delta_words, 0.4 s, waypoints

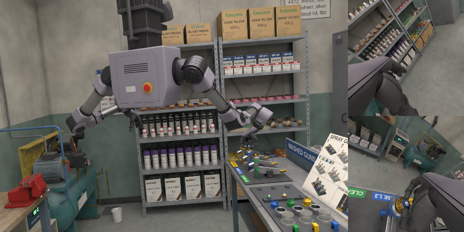R 414 444 1646, 3 100 -1, -91 3 42, 8, tips 15 30 107, 22 61 109, 5 43 73, -11 40 65, -27 38 59. L -277 300 1836, 0 100 0, -43 0 -90, 96, tips 15 12 123, 26 -105 124, 5 -106 125, -16 -106 122, -40 -102 103. Base. Camera 583, -1 13 99, 100 8 0

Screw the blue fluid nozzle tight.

R right 2 near 3 cw 48 close 8t501510497i499491495m500500495r500500495l500500497 L right 0 tipaway 0 B500500500
